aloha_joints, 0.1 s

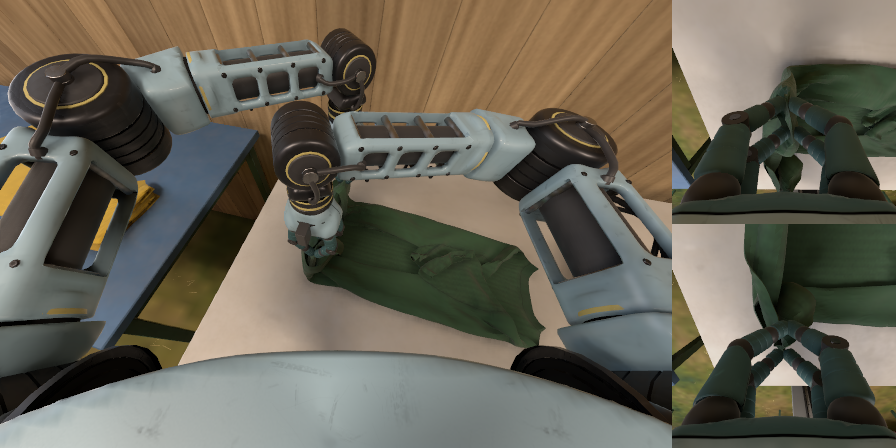R joints 89 12 -81 114 -89 98 27, 315 34 161, 1 1 -100, -26 -97 -1, 0, tips 19 -1 131, 19 8 132, -19 6 133, -19 -8 133. L joints 102 8 -98 74 -77 87 -40, 498 -15 162, 0 0 -100, -26 -97 0, 0, tips 19 10 131, 19 -5 132, -19 1 130, -19 17 130. Torso joints 653. Base. Head 0 58. Camera 123 0 538, 53 0 -85, 0 -100 0
[1.775, 0.143, -1.713, 1.293, -1.349, 1.521, -0.703, 0.00, 0.019, 0.010, 0.131, 0.019, -0.005, 0.132, -0.019, 0.001, 0.130, -0.019, 0.017, 0.130, 1.546, 0.215, -1.421, 1.990, -1.545, 1.708, 0.464, 0.00, 0.019, -0.001, 0.131, 0.019, 0.008, 0.132, -0.019, 0.006, 0.133, -0.019, -0.008, 0.133, 0.653, 0.000, 0.000, 0.000, 0.001, 1.013]

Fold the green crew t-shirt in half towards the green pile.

[1.779, 0.124, -1.707, 1.280, -1.344, 1.525, -0.696, 0.00, 0.019, -0.020, 0.111, 0.019, 0.036, 0.095, -0.019, 0.036, 0.096, -0.019, -0.023, 0.103, 1.557, 0.235, -1.416, 2.010, -1.521, 1.714, 0.468, 0.00, 0.019, 0.028, 0.109, 0.019, -0.035, 0.095, -0.019, -0.039, 0.093, -0.019, 0.037, 0.094, 0.654, 0.000, 0.000, 0.000, 0.000, 1.011]
